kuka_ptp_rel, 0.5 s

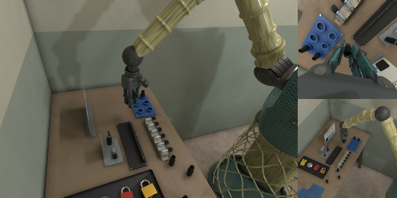R joints 148 20 -19 101 -9 -42 60, 682 -539 120, 0 0 -100, 99 17 1, 20. Torso joints 542. Base. Camera 1059 39 676, -51 -60 -61, -80 59 9

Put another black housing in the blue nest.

PTP_REL {A1 4.24, A2 0.57, A3 -10.80, A4 11.15, A5 4.86, A6 8.43, A7 9.37}
GRIP(0.4)
